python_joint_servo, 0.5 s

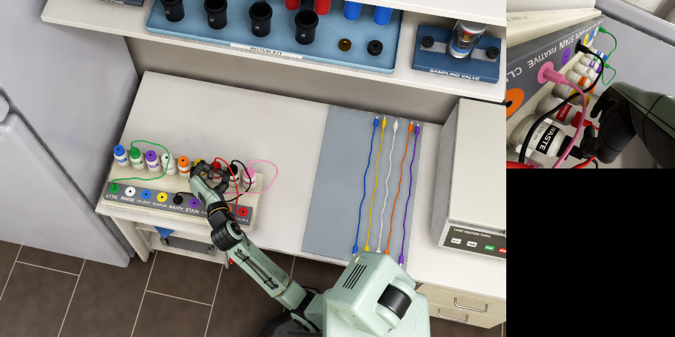R joints -56 9 115 -43 -55 -44, 551 397 905, 93 -27 -25, 29 96 4, 9, tips 22 36 128, 23 77 131, 8 52 89, -13 48 79. Torso joints 497. Base. Camera -177 210 2530, 41 4 -91, 6 -100 -2
arm.servo_j([-0.983, 0.165, 2.000, -0.758, -0.964, -0.770])
arm.gripper.move(0.009)
arm.move_thumb(0.022, 0.036, 0.128)
arm.move_index(0.023, 0.077, 0.131)
arm.move_middle(0.008, 0.052, 0.089)
arm.move_ring(-0.013, 0.048, 0.079)
torso.move(0.497)
base.move(0.000, 0.000, 0.000)

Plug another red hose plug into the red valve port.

arm.servo_j([-1.024, 0.154, 2.029, -0.788, -1.002, -0.756])
arm.move_thumb(0.022, 0.036, 0.129)
